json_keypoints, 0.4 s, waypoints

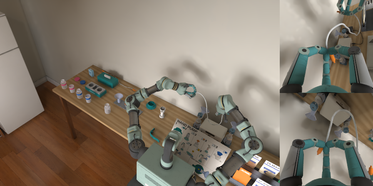R 611 -85 391, 53 5 -85, -9 100 1, 0, tips 0 -13 131, 5 3 135, -5 2 135. L 620 137 432, 54 -76 -36, -83 -56 -7, 0, tips 0 13 132, 6 -2 134, -4 -3 134. Base. Camera -554 -252 1468, 59 45 -67, 62 -79 1
{"right": {"points": [547.3, -91.0, 492.8, 611.7, -94.5, 391.1, 610.0, -74.6, 391.3], "thumb": [0.0, -12.5, 131.2], "index": [5.3, 3.3, 135.0], "middle": [-4.6, 2.2, 134.7]}, "left": {"points": [555.1, 228.3, 475.6, 611.5, 131.4, 431.7, 628.1, 142.5, 433.0], "thumb": [0.0, 12.7, 131.5], "index": [6.0, -1.7, 134.1], "middle": [-4.3, -2.8, 134.4]}, "base": [0.0, 0.0, 0.000]}

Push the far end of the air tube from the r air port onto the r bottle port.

{"right": {"points": [547.5, -91.2, 492.7, 612.1, -97.6, 391.0, 609.9, -72.0, 391.2], "thumb": [0.0, -0.6, 123.5], "index": [-13.1, -7.7, 116.3], "middle": [14.4, -8.7, 115.7]}, "left": {"points": [555.3, 228.1, 475.7, 609.3, 129.6, 431.6, 630.7, 144.0, 433.3], "thumb": [0.0, 1.0, 123.6], "index": [-14.0, 7.6, 116.9], "middle": [13.7, 8.4, 116.3]}, "base": [6.3, -17.4, 0.003]}
